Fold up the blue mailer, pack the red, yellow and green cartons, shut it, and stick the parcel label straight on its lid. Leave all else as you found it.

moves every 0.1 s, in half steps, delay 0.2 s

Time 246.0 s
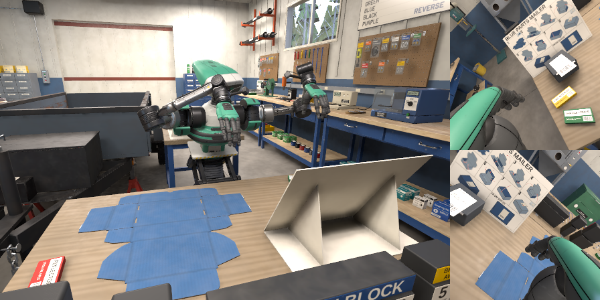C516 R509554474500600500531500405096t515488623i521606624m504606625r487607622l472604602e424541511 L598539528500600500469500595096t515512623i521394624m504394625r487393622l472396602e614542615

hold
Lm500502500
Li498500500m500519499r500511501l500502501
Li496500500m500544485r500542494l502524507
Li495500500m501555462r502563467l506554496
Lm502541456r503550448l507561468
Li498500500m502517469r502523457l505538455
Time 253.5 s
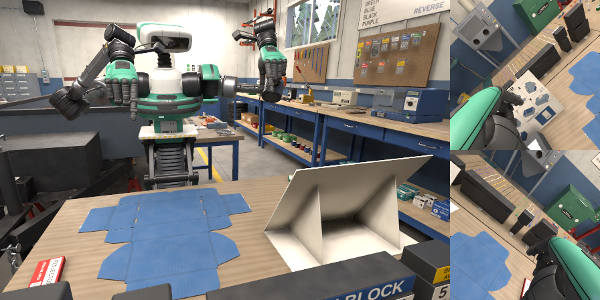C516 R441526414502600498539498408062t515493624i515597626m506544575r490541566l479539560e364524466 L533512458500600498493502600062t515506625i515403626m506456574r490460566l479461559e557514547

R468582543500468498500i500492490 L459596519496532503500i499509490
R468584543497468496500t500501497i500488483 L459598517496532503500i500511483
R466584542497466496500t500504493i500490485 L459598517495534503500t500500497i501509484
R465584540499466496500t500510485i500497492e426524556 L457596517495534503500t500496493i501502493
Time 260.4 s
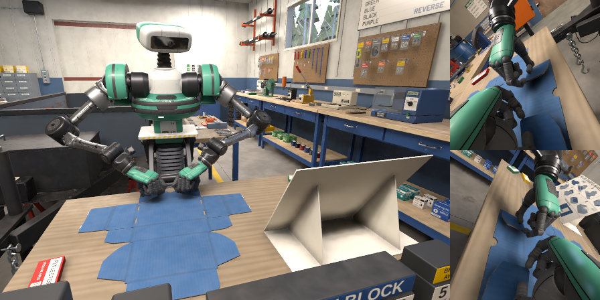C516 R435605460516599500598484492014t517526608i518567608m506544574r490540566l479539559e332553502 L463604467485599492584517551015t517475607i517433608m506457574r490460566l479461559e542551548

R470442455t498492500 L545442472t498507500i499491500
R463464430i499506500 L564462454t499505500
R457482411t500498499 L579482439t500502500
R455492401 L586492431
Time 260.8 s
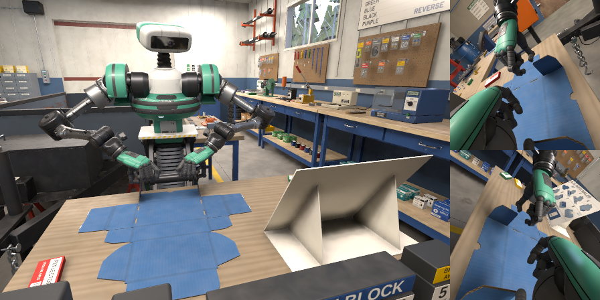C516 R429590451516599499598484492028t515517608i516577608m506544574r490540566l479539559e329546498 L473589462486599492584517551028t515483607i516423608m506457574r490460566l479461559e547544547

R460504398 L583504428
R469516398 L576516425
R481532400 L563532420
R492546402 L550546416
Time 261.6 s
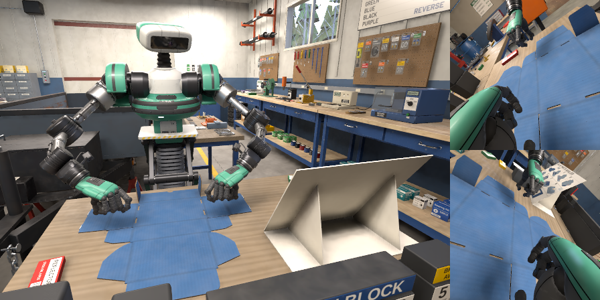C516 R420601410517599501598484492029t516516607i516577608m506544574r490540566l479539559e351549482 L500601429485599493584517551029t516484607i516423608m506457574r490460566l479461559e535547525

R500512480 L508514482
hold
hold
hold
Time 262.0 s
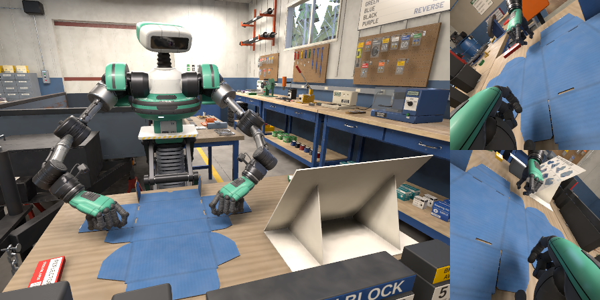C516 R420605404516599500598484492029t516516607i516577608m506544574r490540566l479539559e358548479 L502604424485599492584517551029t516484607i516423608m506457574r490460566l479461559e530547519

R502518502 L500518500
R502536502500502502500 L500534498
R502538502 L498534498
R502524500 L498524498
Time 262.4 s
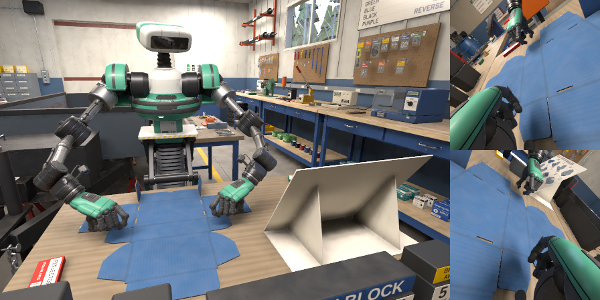C516 R420607404516599500598484492029t516516607i516577608m506544574r490540566l479539559e358549479 L502607424486599492584516551029t516484607i516423608m506457574r490460566l479461559e529548519

R504512501 L494512499
R509506502 L490506500
R513506503 L487506497
R515504503 L487504497e500496498
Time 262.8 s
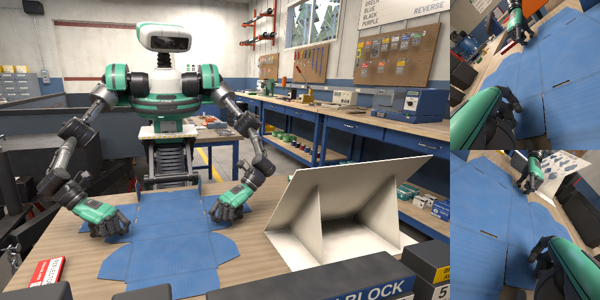C516 R421611405515599499598485491029t515516607i516577608m506544574r490540566l479539559e361550479 L501610424486599492584516551029t515484607i516423608m506457574r490460566l479461559e527549518

R511504502 L489502498e502496498
R511500502 L491500498e502498500
R509494502 L491492498
R509484502t501502500 L491484498t502498499
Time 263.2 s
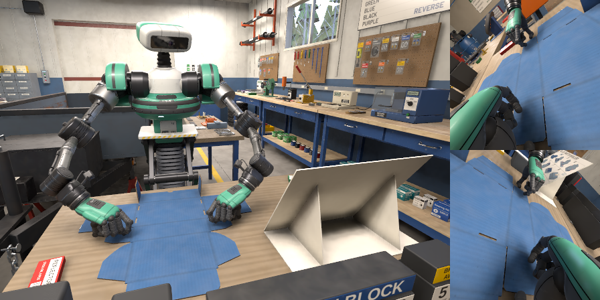C516 R422611405514599499599486491031t515515607i516577608m506544574r490540566l479539559e361550479 L500610423486599492584516551030t515485607i516423608m506457574r490460566l479461559e527548518

R511474504t502503499 L489474498
R513466505 L487468499t502497498
R518466507t502504498 L481466498
R520468506e491490496 L479468496t502496498
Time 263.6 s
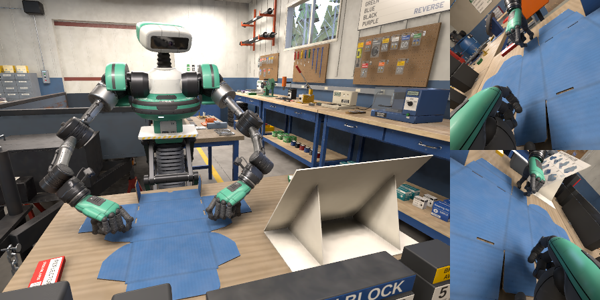C516 R423607405515599499599485491031t515514608i516577608m506544574r490540566l479539559e359549479 L499606423486599492585516551031t515486608i516423608m506457574r490460566l479461559e529547518

R524472507t503505498 L474472495
R528474506t502501500i501498500 L472474494t501499500i500502500
R528480508t501505500i501495499m500500499 L471480496t501496500i501504499m500500499
R528484508t501504500m500500498r500500498l500500498 L471486496t500496500m500500498r500500498l500500498
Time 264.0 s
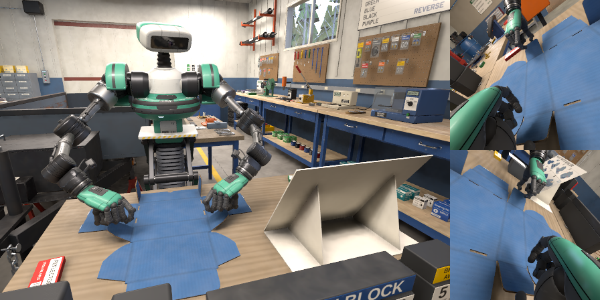C516 R426600406515599499599485491029t515516607i516577608m506544574r490540566l479539559e358547478 L496599422486599492585516551029t516484607i516423608m506457574r490460566l479461559e530545518

R529488510m500500497 L473488495m500500497
R529492510r500500497 L470492494t501495499i500503500r500499498l500499498
R529496510t502507499i500496500m500500498r500501498l500500499 L470494494t502494499i500504500m500500498r500499498
R529500510i500496499r500501498l500501498 L468498494t501494499i500504499m500500498l500499499
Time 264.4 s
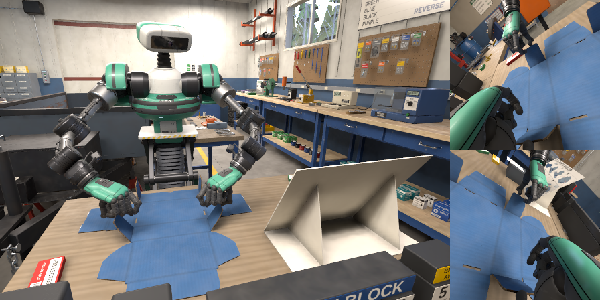C516 R431596407515599499599485491025t514518607i517573607m506544571r490540564l479539558e358547478 L492595422486599492585516551025t515482606i517427607m506457571r490460564l479461557e530545518

R531504510t502506499i500495499m500500498 L470502494t502494499i501504499r499500498l500500499
R530506508t502505500i501496499r500500499 L471506496t502494500i501504499m500500498l500500498
R528510508t502505500i501495499m500500498r500500499l501500499 L473508495t501495500i500505499
R526512509t502504501i501495499r500500499 L473510495t501496500i500505499r500499499
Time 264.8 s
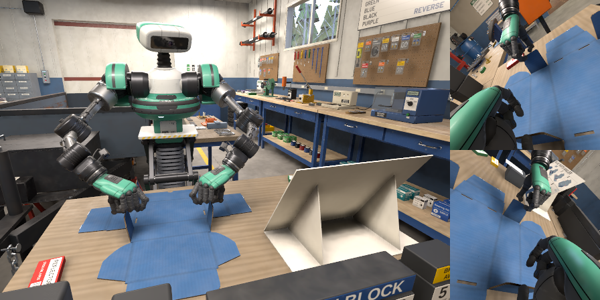C516 R437595409515599499598485491014t516526604i517567606m506544569r490541562l478540556e360547477 L486594421486599492584516551015t516474604i518433606m506457569r490459562l478460556e528545516

R524514509t501504501i501495499r500501499 L473512495t501496500i501505499m500500499r500499499
R524516509t501504501i501495499m500500499r500501498l500500499 L474516495t501496500i501505499m500499499r500499498l501500499
R524518507t501504500i501494499 L474518495t501495500i501506499m500499499
R524520507t500504500i500495500r500500499 L474518495t501495500i501506499r500500499
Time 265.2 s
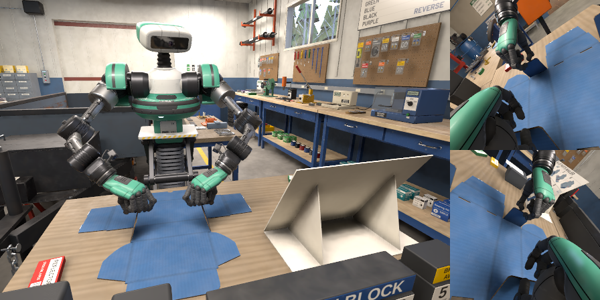C516 R441596410515599499598485491005t518533603i519562605m506544568r490541561l479540555e362548477 L481595420486599492584516551005t517468603i518438605m506457568r490459561l478460555e527546515

R526520507t500502500i500498501 L476520495t501495500i501506499
R524520505t500497503i499504504m500500507r500499506l501499505 L477522497t501494499i501506499m500500499
R522522506t500495504i499505503 L479524496t499507504i499494504m500503505r500503504l501502503
R517526505t499494504r500499505 L483526495t498510505i498492504
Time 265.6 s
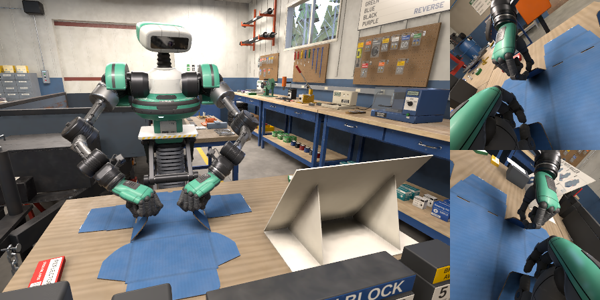C516 R446600412515599500598485491000t518536604i519557605m506544567r490541560l478540554e365549478 L475599419486599492584516551000t519461603i520445604m506456567r490459559l479460554e523547514

R511528504 L489528496m500500506
R504530501 L496530499t499506503r500500502l500500502
R496530499t500499500 L503530504m500499501
R491526498 L511528504m500499501
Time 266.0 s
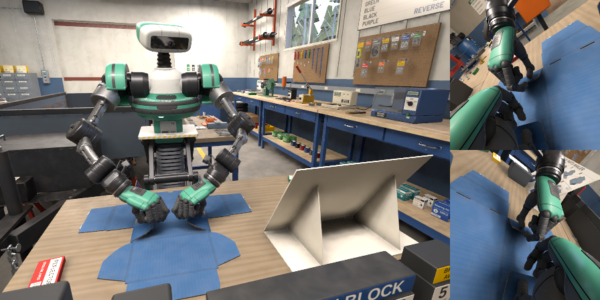C516 R449606412515599500598485491007t517531608i518562608m506544574r490540566l479539559e369551478 L472605418486599492584516551006t517469607i518438607m506458573r490461563l479462557e519549512

R491516498 L509516502t500500499r500499501l500499501
R496502499t500496500i499503500 L504502501t500504500i500496500r500499501
R491472498t500490502i499508500 L508470500t499510500i499492500r500499501l500499501e519486502
R487438497t500489502i499509499 L514434499t499507501i499497500e535476503
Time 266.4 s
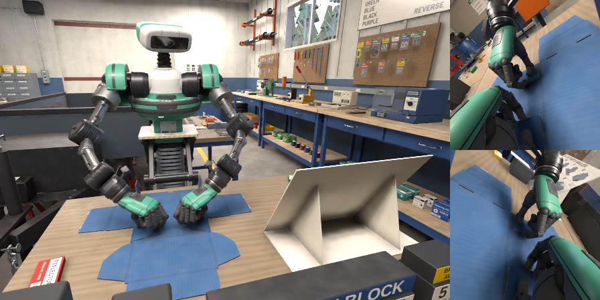C516 R448610412515599499598485491006t517532606i518562608m506544574r490540566l479539559e370552479 L474609419486599492584517551007t517469606i518438608m506457574r490461565l479461559e518550513

R486416501t499495499 L521414504t499507500i499494500
R486422513500500502500t500501498i500501500e461476492 L527422513t498507500i499491500
R487436533501500506500 L545438521t500506500i499490500
R485454556502500510500 L562458534t500503500i499494500
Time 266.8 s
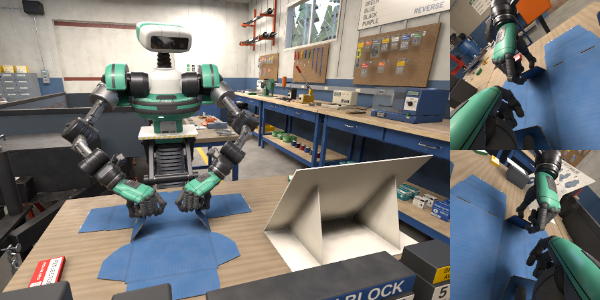C516 R445595413515599499599485491020t517522607i517571607m506544574r490540566l479539559e363548477 L478594419486599492584516551023t516480607i517429608m506456574r490460566l479461559e526545514

R482472581502500512500t500501500i500499500 L579478547
R483484595503500514500t499497500i499503500 L589488553
R487502593503500514500t498491501i499508500 L586504560
R494518579502498512500t497486508i498514508 L579520565
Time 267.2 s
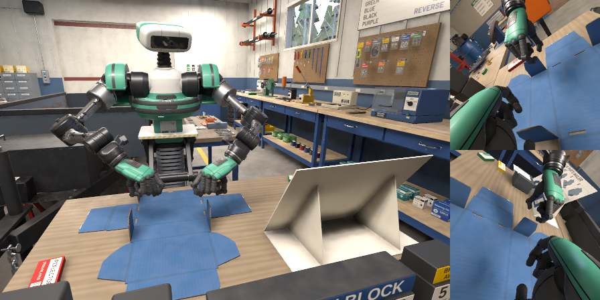C516 R442588428507600500599494491018t517524606i517570608m506544574r490540566l479539559e351547481 L494588428486599492584516551029t516483607i516423608m506456574r490460566l479461559e537544524

R501542553502498508500t499485514i499516516 L570538569
R508558531501500506500t500489514i499511514 L562548573e535496568
R511556514 L553552571
R509540504 L548548566
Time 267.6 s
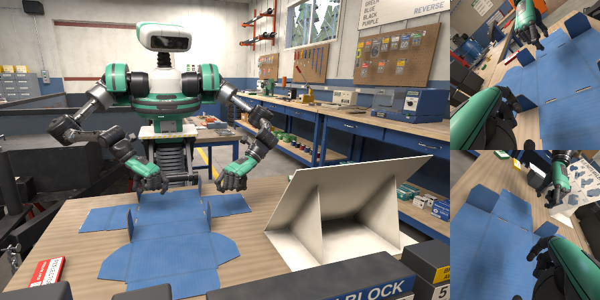C516 R441594440500600501600500491042t515508617i515588621m506544574r490540566l479539559e347549484 L507593441486599492584517551029t516483607i516423608m506456574r490460566l479461559e543544535

R504522501 L535538550
Rt499499500 L523526534
L511512516
Rt500499500
